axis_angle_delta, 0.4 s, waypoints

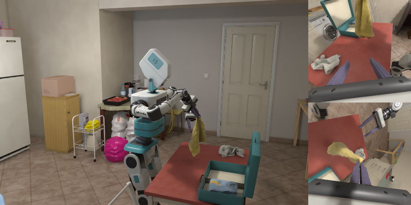R 451 -15 374, 31 60 -74, 34 66 67, 4. L 368 236 177, 41 -65 -64, -84 -54 0, 80. Base. Camera 975 -1963 895, -41 89 -21, 91 42 0

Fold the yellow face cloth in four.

right position: 0.9 0.1 0.0; rotation: 0.00 -0.02 1.00 13.8; gripper: 0.0
left position: 0.0 0.0 0.0
base: 0.0 0.0 0.0
